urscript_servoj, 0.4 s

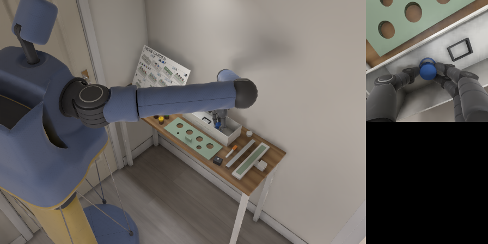R joints 94 57 -123 93 -60 0 82, 729 -513 56, 0 1 -100, 73 69 1, 31, tips 0 -27 176, 15 27 178, -15 25 178. Torso joints 824. Base. Camera -536 -935 1441, 61 32 -72, 47 -88 0
servoj([1.6398, 1.0035, -2.1495, 1.6306, -1.0401, 0.0049, 1.4338])
rq_move(204)
set_thumb([0.000, -0.027, 0.176])
set_index([0.015, 0.027, 0.178])
set_middle([-0.015, 0.025, 0.178])
set_torso([0.824])
set_base([0.000, 0.000, 0.0000])

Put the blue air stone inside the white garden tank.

servoj([1.6316, 0.9916, -2.1696, 1.6120, -1.0126, 0.0197, 1.4292])
rq_move(229)
set_thumb([0.000, -0.021, 0.175])
set_index([0.015, 0.022, 0.177])
set_middle([-0.015, 0.020, 0.177])
